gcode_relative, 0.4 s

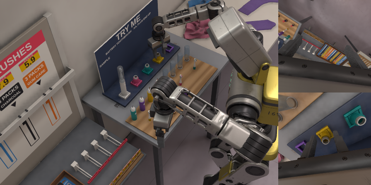R 501 -375 82, 0 0 -100, 68 74 0, 44. L 292 340 476, 0 0 -100, 0 100 0, 110. Base. Camera 114 1000 1514, 23 -59 -77, -96 -27 -8

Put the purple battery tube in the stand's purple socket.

T1 G91 G1 X-48.4 Y53.2 Z45.0 A0.2 B0.1 C5.9 S43.5
